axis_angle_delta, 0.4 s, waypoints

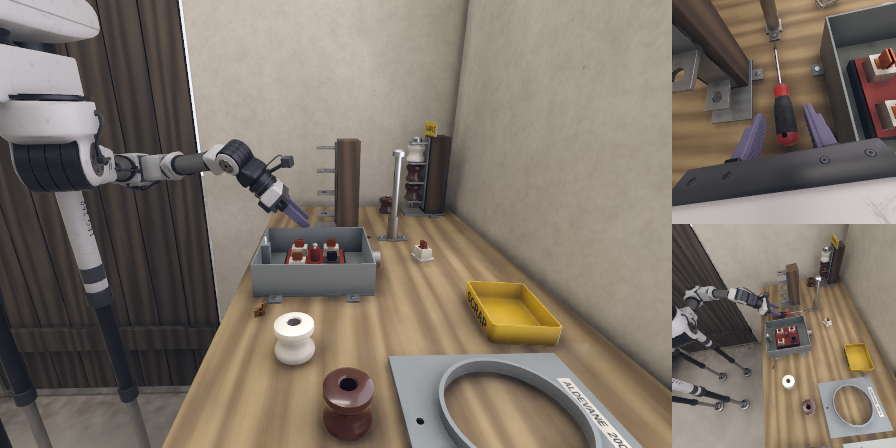R 646 204 60, 70 7 -71, 10 -99 0, 50. Base. Camera 706 -598 330, 2 94 -33, 100 -2 1

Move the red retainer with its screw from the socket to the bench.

position: 0.6 -3.2 5.3; rotation: -0.19 0.69 -0.70 2.8; gripper: 4.7
base: 0.0 0.0 0.0
